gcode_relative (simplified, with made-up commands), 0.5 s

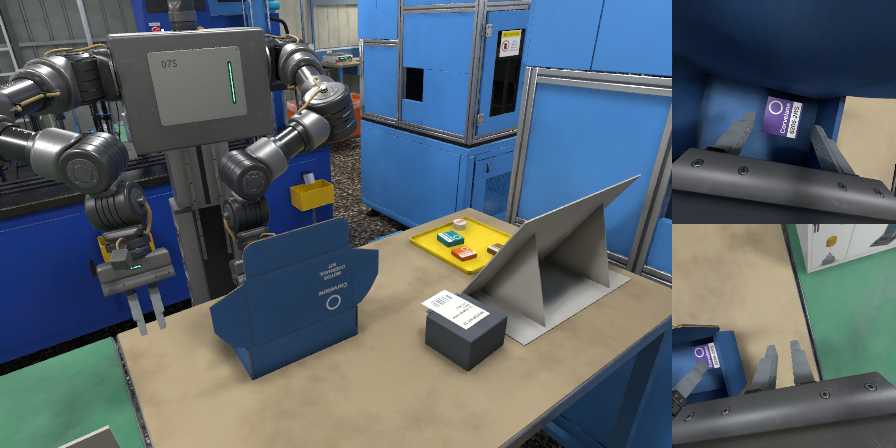R 586 -230 163, 31 2 -95, 7 -100 0, 19. L 560 -10 92, 38 3 -93, 7 -100 0, 77. Base. Camera 1286 -210 633, -81 39 -43, 45 89 -4

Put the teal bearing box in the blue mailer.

T2 G91 G1 X-33.9 Y114.3 Z18.1 A0.0 B0.5 C-2.0 S82.4
